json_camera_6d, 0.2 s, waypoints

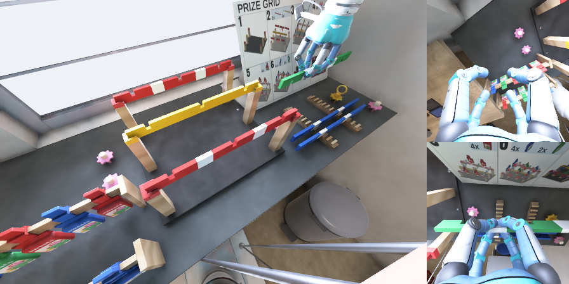R 254 -194 415, -2 59 81, 98 17 -10, 9, tips 0 -10 122, 10 0 122, 0 13 122, -12 0 122. L -373 -36 155, 0 59 81, 69 -58 43, 49, tips 0 31 123, 31 0 123, 0 -31 123, -31 0 123. Base. Head -20 54. Camera 1120, 0 -59 -81
{"right": {"position": [0.254, -0.194, 0.415], "rotation": [0.194, -0.790, 0.581, 0.981, 0.169, -0.099], "gripper": 0.009, "thumb": [0.000, -0.010, 0.122], "index": [0.010, 0.000, 0.122], "middle": [0.000, 0.013, 0.122], "ring": [-0.012, 0.000, 0.122]}, "left": {"position": [-0.373, -0.036, 0.155], "rotation": [-0.727, -0.555, 0.405, 0.687, -0.584, 0.433], "gripper": 0.049, "thumb": [0.000, 0.031, 0.123], "index": [0.031, 0.000, 0.123], "middle": [0.000, -0.031, 0.123], "ring": [-0.031, 0.000, 0.123]}, "base": [0.000, 0.000, 0.000], "head": [-0.350, 0.941]}

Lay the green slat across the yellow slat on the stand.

{"right": {"position": [0.228, -0.192, 0.362], "rotation": [0.059, -0.801, 0.596, 0.998, 0.056, -0.024], "gripper": 0.000, "thumb": [0.000, 0.008, 0.110], "index": [-0.017, 0.000, 0.102], "middle": [0.000, -0.013, 0.104], "ring": [0.013, 0.000, 0.104]}, "left": {"position": [-0.373, -0.036, 0.155], "rotation": [-0.727, -0.555, 0.404, 0.687, -0.585, 0.432], "gripper": 0.048, "thumb": [0.000, 0.030, 0.123], "index": [0.031, 0.000, 0.123], "middle": [0.000, -0.031, 0.123], "ring": [-0.031, 0.000, 0.123]}, "base": [0.000, 0.000, 0.000], "head": [-0.351, 0.941]}
